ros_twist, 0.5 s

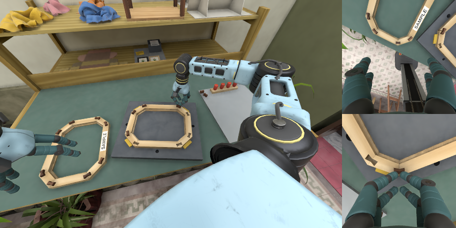R 455 -389 936, 0 0 -100, 89 45 0, 3, tips 18 -9 131, 19 10 131, -19 9 131, -19 -9 131. L 384 146 1105, 0 0 -100, 0 -100 0, 112, tips 19 66 131, 19 -66 131, -19 -66 131, -19 66 131. Base. Head -39 52. Camera 112 -48 1427, 48 -39 -79, -62 -78 0

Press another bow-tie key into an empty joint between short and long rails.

right_twist: {linear: {x: 0.002, y: 0.000, z: -0.025}, angular: {x: 0.00, y: 0.00, z: 0.00}}
right_gripper: {position: 0.003}
right_thumb: {thumb_x: 0.000, thumb_y: 0.000, thumb_z: 0.000}
right_index: {index_x: 0.000, index_y: 0.000, index_z: 0.000}
right_middle: {middle_x: 0.000, middle_y: 0.000, middle_z: 0.000}
right_ring: {ring_x: 0.000, ring_y: 0.000, ring_z: 0.000}
left_twist: {linear: {x: -0.001, y: 0.001, z: 0.000}, angular: {x: 0.00, y: 0.00, z: 0.00}}
left_gripper: {position: 0.112}
left_thumb: {thumb_x: 0.000, thumb_y: 0.000, thumb_z: 0.000}
left_index: {index_x: 0.000, index_y: 0.000, index_z: 0.000}
left_middle: {middle_x: 0.000, middle_y: 0.000, middle_z: 0.000}
left_ring: {ring_x: 0.000, ring_y: 0.000, ring_z: 0.000}
cmd_vel: {linear: {x: 0.000, y: 0.000}, angular: {z: 0.000}}
head: {pan: 0.00, tilt: 0.00}
